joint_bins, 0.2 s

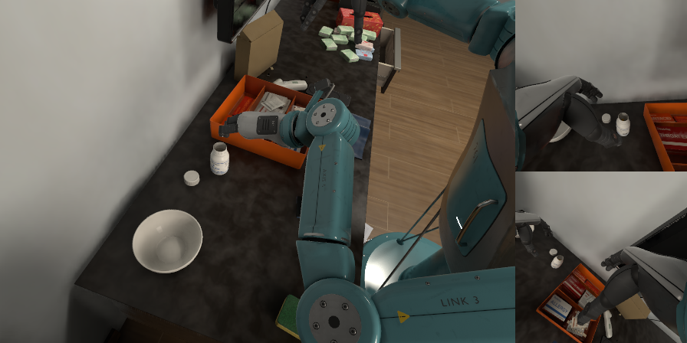R joints 102 46 -44 131 -112 115 -113, 530 -202 410, 0 0 -100, 100 0 0, 96, tips 15 -12 123, 21 106 124, 4 106 125. L joints 78 21 -68 113 13 -83 106, 632 -11 240, 27 -51 -81, -93 -35 -9, 85, tips 15 3 124, 21 -97 126, 4 -97 125. Torso joints 49. Camera 524 443 679, 10 -62 -77, -95 -30 12

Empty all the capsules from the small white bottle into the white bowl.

128 128 128 128 128 128 128 255 128 128 128 128 128 128 128 128 128 103 124 126 103 91 165 159 225 128 128 128 128 128 128 128 128 128 128
